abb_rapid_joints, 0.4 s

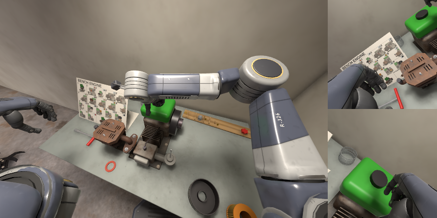R joints -6 106 -94 86 70 -95 104, 466 90 290, 1 2 -100, 97 -24 0, 34, tips 16 13 113, 16 80 113, 6 43 74, -10 40 66, -21 39 60. L joints 97 69 -32 110 91 -113 -7, 297 435 362, 0 -1 -100, -99 17 0, 35, tips 15 -22 124, 21 -72 126, 4 -72 125, -13 -73 121, -28 -74 110. Torso joints 552. Base. Head 5 47. Camera 112 8 672, 68 5 -73, 8 -100 0
T_ROB_R: MoveAbsJ [-5.6,106.5,-94.3,85.6,70.3,-95.2,103.8], vmax, fine, tool0;
T_ROB_R: g_MoveTo 33.9;
T_ROB_R: Set_thumb [16.3,12.6,112.8];
T_ROB_R: Set_index [15.7,79.6,113.0];
T_ROB_R: Set_middle [5.8,43.4,74.1];
T_ROB_R: Set_ring [-10.1,40.4,65.8];
T_ROB_R: Set_little [-21.2,38.7,59.6];
T_ROB_L: MoveAbsJ [96.9,69.1,-32.1,110.0,91.1,-113.4,-6.6], vmax, fine, tool0;
T_ROB_L: g_MoveTo 35.2;
T_ROB_L: Set_thumb [14.7,-21.8,124.1];
T_ROB_L: Set_index [21.1,-72.2,125.6];
T_ROB_L: Set_middle [4.3,-71.9,125.2];
T_ROB_L: Set_ring [-12.7,-72.9,121.4];
T_ROB_L: Set_little [-27.9,-74.4,109.7];
Set_torso [551.6];
Set_base [0.0,0.0,0.0];
Set_head [4.6,47.0];

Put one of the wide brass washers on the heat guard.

T_ROB_R: MoveAbsJ [7.4,103.9,-95.1,84.6,66.8,-85.1,94.5], vmax, fine, tool0;
T_ROB_R: g_MoveTo 24.2;
T_ROB_R: Set_thumb [16.4,21.5,106.5];
T_ROB_R: Set_index [16.5,72.1,107.1];
T_ROB_R: Set_middle [5.8,43.4,73.0];
T_ROB_R: Set_ring [-10.2,40.3,64.8];
T_ROB_R: Set_little [-21.0,39.3,58.6];
T_ROB_L: MoveAbsJ [97.0,69.0,-32.1,109.9,91.0,-113.4,-6.7], vmax, fine, tool0;
T_ROB_L: Set_thumb [15.0,-21.4,124.9];
T_ROB_L: Set_index [21.0,-72.1,125.7];
T_ROB_L: Set_middle [4.3,-71.5,125.4];
T_ROB_L: Set_ring [-12.7,-73.0,121.3];
T_ROB_L: Set_little [-28.5,-73.7,109.5];
